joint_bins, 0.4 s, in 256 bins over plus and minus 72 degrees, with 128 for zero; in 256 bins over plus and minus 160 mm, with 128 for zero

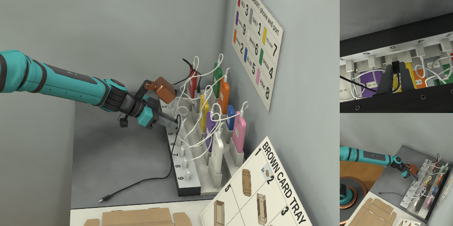R joints -8 7 117 -83 36 106, 813 -29 80, 71 -49 -51, 57 82 0, 15. Base. Camera -73 -940 976, 57 60 -56, 74 -67 3

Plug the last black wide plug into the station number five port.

128 128 128 126 128 130 0 128 128 128
